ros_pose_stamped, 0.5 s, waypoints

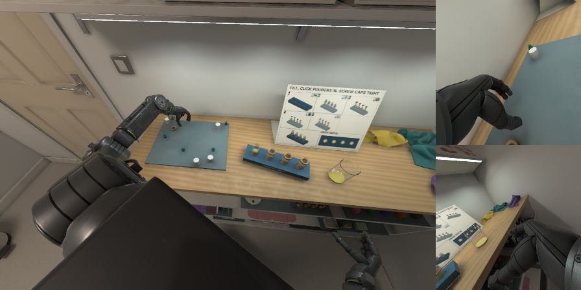R 411 -271 919, 77 54 -34, 57 -82 0, 81, tips 13 -10 103, 18 89 104, 4 90 105, -11 90 102, -24 88 86. L 485 546 913, 2 -4 -100, -100 9 -3, 44, tips 12 -11 105, 20 -67 105, 5 -68 105, -8 -33 56, -18 -33 50. Base. Head 36 52. Camera 112 46 1473, 50 36 -79, 59 -81 0
right_pose: {position: {x: 0.4108, y: -0.2708, z: 0.9195}, orientation: {x: -0.781, y: -0.244, z: -0.548, w: 0.174}}
right_gripper: {position: 0.0806}
right_thumb: {thumb_x: 0.0126, thumb_y: -0.0102, thumb_z: 0.1029}
right_index: {index_x: 0.0178, index_y: 0.0890, index_z: 0.1043}
right_middle: {middle_x: 0.0037, middle_y: 0.0896, middle_z: 0.1053}
right_ring: {ring_x: -0.0111, ring_y: 0.0898, ring_z: 0.1021}
right_little: {little_x: -0.0236, little_y: 0.0877, little_z: 0.0858}
left_pose: {position: {x: 0.4852, y: 0.5463, z: 0.9128}, orientation: {x: 0.674, y: -0.738, z: 0.022, w: 0.005}}
left_gripper: {position: 0.0442}
left_thumb: {thumb_x: 0.0123, thumb_y: -0.0105, thumb_z: 0.1050}
left_index: {index_x: 0.0199, index_y: -0.0672, index_z: 0.1055}
left_middle: {middle_x: 0.0053, middle_y: -0.0675, middle_z: 0.1055}
left_ring: {ring_x: -0.0080, ring_y: -0.0334, ring_z: 0.0559}
left_little: {little_x: -0.0178, little_y: -0.0329, little_z: 0.0499}
base: {forward: 0.0000, left: 0.0000, turn_left: 0.000}
head: {pan: 0.626, tilt: 0.910}

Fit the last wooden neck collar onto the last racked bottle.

right_pose: {position: {x: 0.4112, y: -0.2709, z: 0.9193}, orientation: {x: -0.781, y: -0.243, z: -0.548, w: 0.174}}
right_middle: {middle_x: 0.0037, middle_y: 0.0898, middle_z: 0.1053}
right_little: {little_x: -0.0236, little_y: 0.0878, little_z: 0.0859}
left_pose: {position: {x: 0.4444, y: 0.6072, z: 0.9015}, orientation: {x: 0.724, y: -0.690, z: 0.002, w: -0.002}}
left_gripper: {position: 0.0448}
left_thumb: {thumb_x: 0.0123, thumb_y: -0.0106, thumb_z: 0.1050}
left_index: {index_x: 0.0198, index_y: -0.0666, index_z: 0.1054}
left_middle: {middle_x: 0.0053, middle_y: -0.0669, middle_z: 0.1054}
left_ring: {ring_x: -0.0081, ring_y: -0.0334, ring_z: 0.0559}
left_little: {little_x: -0.0174, little_y: -0.0329, little_z: 0.0491}
base: {forward: -0.0001, left: 0.0000, turn_left: 0.000}
